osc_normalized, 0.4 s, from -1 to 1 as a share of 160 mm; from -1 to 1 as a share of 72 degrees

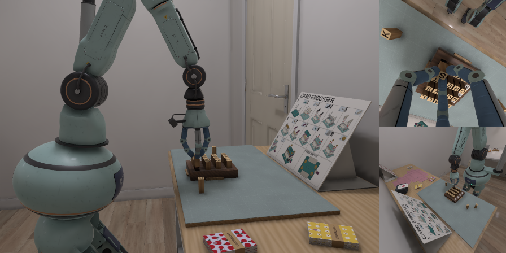R 320 -48 97, 0 0 -100, 1 100 0, 15, tips 0 -15 146, 15 8 146, -14 8 146. Base. Camera 189 -1007 364, 11 98 -18, 99 -12 -3

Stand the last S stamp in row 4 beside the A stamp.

[0.001, -0.001, -0.042, 0.000, 0.000, 0.000, 0.99, 0.000, 0.000, 0.000, 0.000, 0.000, 0.000, 0.000, 0.000, 0.000, 0.000, 0.000, 0.000]
